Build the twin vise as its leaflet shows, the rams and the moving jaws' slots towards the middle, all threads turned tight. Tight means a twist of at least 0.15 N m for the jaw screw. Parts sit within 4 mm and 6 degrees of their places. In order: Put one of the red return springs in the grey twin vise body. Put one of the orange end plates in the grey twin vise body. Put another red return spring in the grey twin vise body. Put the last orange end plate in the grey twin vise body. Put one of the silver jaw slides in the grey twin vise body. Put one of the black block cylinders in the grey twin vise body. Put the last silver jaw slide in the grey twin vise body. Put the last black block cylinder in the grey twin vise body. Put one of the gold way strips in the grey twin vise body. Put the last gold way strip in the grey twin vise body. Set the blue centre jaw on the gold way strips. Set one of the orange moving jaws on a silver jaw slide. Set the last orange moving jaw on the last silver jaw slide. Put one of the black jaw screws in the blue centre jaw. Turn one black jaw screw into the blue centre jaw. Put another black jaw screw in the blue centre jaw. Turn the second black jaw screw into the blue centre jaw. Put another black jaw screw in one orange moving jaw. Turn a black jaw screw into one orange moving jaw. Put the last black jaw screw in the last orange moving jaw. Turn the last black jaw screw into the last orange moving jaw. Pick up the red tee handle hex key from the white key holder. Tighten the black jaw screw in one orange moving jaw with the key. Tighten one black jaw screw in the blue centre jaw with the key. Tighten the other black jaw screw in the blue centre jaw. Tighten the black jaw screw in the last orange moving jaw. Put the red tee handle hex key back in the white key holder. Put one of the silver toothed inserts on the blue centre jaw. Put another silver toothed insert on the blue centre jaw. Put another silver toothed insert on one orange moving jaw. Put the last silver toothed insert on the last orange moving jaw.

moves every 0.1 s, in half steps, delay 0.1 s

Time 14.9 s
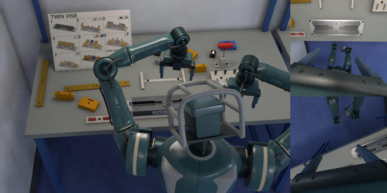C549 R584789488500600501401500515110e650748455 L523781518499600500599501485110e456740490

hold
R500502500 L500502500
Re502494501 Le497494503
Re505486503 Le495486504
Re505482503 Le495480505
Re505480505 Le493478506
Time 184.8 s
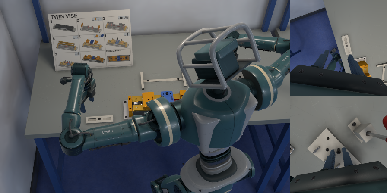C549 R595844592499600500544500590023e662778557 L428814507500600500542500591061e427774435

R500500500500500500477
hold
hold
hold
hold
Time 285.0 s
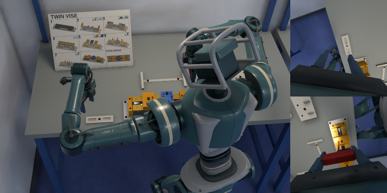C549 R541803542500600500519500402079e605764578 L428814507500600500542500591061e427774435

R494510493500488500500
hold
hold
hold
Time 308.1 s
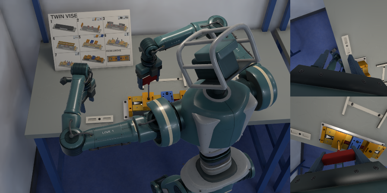C549 R495809537499600499589502546079e567750562 L428814507500600500542500591061e427774435

hold
hold
hold
hold
R500496500
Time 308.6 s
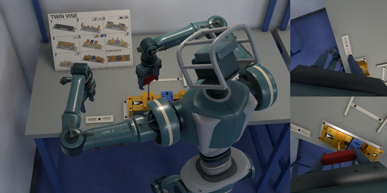C549 R495809537499600499576501565079e567751563 L428814507500600500542500591061e427774435

R500492500
R500484500
R501476502
R510458508500502500500
R526444518500504500500
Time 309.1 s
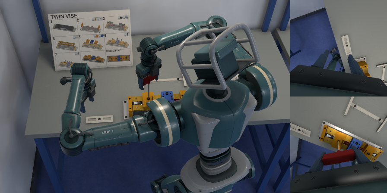C549 R495806537499600499576502565079e568749563 L428814508500600500542500591061e427774435

R554470539500508500500
R579492563500512500500
R595502574499514498500
R598508573499516498500
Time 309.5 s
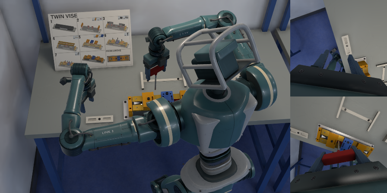C549 R509800547498600499581502559079e585748570 L428814508500600500542500591061e427774435

R596510571501518498500
R596510571501518498500
R596508571499518498500
R597508573499520498500
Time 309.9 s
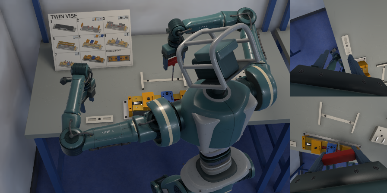C549 R529802563499600500588501548079e608751575 L428814507500600500542500591061e427774435

R597508573499520498500e598514496
R596510571499520498500e592512489
R596508571499520498500
R597508573501520498500
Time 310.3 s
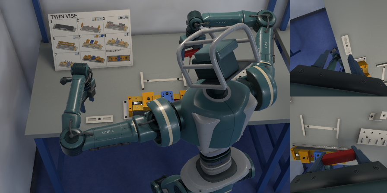C549 R550804579499600499594501534079e628754573 L428814507500600500542500591061e427774435

R597508573501520498500
R595508574502520499500
R594508572500518500500
R596508571499516498500
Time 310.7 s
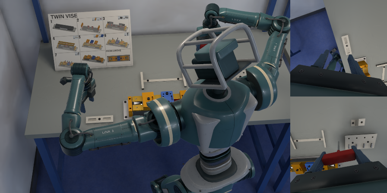C549 R571806595499600500598501520079e643760568 L428814507500600500542500591061e427774435

R594508572501514498500e542512478
R589510569501514498500e532508481
R568516552500510500500
R547524535500506500500
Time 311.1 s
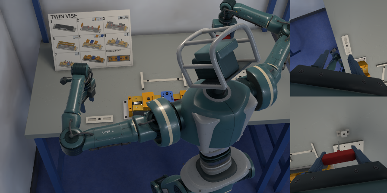C549 R591808610500600499600500509079e651763564 L428814507500600500542500591061e427774435

R523518517502504499500
R505510505
hold
hold
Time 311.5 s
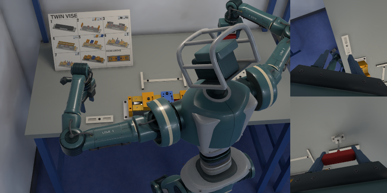C549 R595812613500600500600500507079e652764564 L428814507500600500542500591061e427774435

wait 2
R499500502
R497504505502500501500
R497508503
R500510500
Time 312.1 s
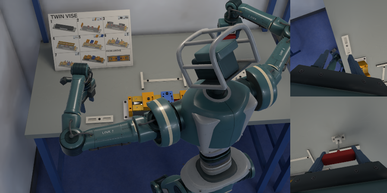C549 R595812614499600501600501507079e652764564 L428814508500600500542500591061e427774435

R502510499
R500512500
R500512500
R500510500
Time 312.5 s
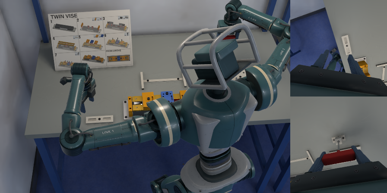C549 R595815614499600501600501507079e652765564 L428814507500600500542500591061e427774435

R499510498
R499512498
R500512500
R500510500
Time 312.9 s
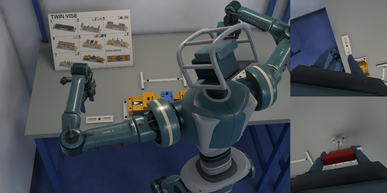C549 R595817614499600501600501507079e652766564 L428814507500600500542500591061e427774435

R500510500
R500510500
R500512500
R500512500
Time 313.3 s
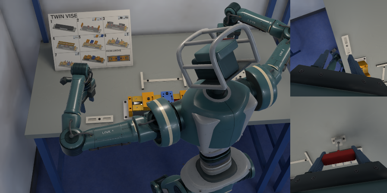C549 R595820614499600501600501507079e652767564 L428814507500600500542500591061e427774435

R500510500
R500510500
R500512500
R500512500
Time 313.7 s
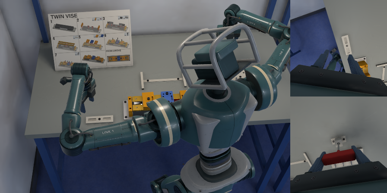C549 R595822614499600501600501507079e652768564 L428814507500600500542500591061e427774435

R500510500
R500510500
R500510500
R500510500
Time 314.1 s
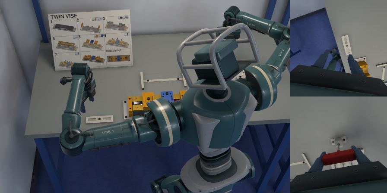C549 R595825614499600501600501507079e652768564 L428814507500600500542500591061e427774435

R500510500
hold
hold
R500500500500500500510
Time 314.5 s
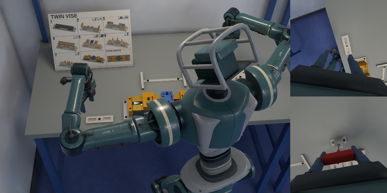C549 R595826614499600501600501507079e652769564 L428814507500600500542500591061e427774435

R500500500500500500505
hold
R500498500
R500496500
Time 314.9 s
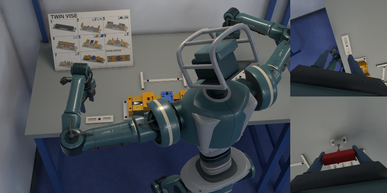C549 R595826614499600501600501507084e652769564 L428814507500600500542500591061e427774435

R500478500
R500450500
R500420500500498500500
R498396499500496500500e493462498
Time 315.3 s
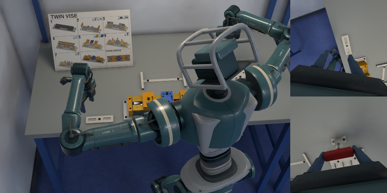C549 R595819614499600501600501507084e652766564 L428814507500600500542500591061e427774435

R491428473498474501500
R480498435498442499500
R476552413498418499500
R476570413498408501500
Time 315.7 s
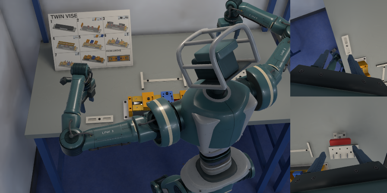C549 R592810605500600500593500536084e655765562 L428814507500600500542500591061e427774435

R478572417498402501500
R476570419498402501500e514518492
R477574423498404501500e504516499
R480582427498406501500e501520502
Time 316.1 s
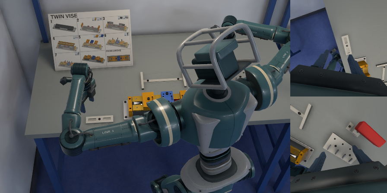C549 R587826587500600500546500589084e657769560 L428814507500600500542500591061e427774435

R484580440499422502500
R490568463499446502500
R495544483500470500500
R498520494500488500500
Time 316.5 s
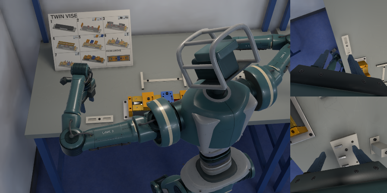C549 R584842577500600500496500600084e657774561 L428814507500600500542500591061e427774435

hold
hold
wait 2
R500498500500500500460
R500498500500500500460
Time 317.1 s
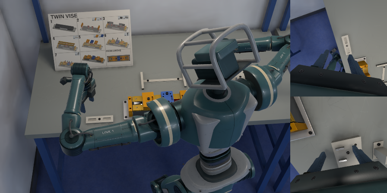C549 R584843576500600500493500600084e657774561 L428814507500600500542500591061e427774435

R500500500500500500460
R500500500500500500465
hold
hold
